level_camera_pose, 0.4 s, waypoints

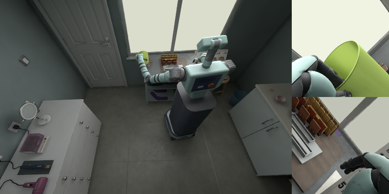R 578 1050 1206, 0 100 0, -17 0 99, 81, tips 13 -10 103, 18 89 104, 3 90 105. L -82 989 1265, 5 95 32, 1 32 -95, 0, tips 13 -31 104, 17 -41 105, 4 -44 104. Base. Camera 1996, -3 82 57, 100 4 0
R645762551500600500483500599081t500500500i500500500m500500500 L479747566505595532501532405000t500500500i500500500m500500500 B500500500

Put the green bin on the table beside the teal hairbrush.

L502761556505599516495516401000t504480492i499513494m500506498
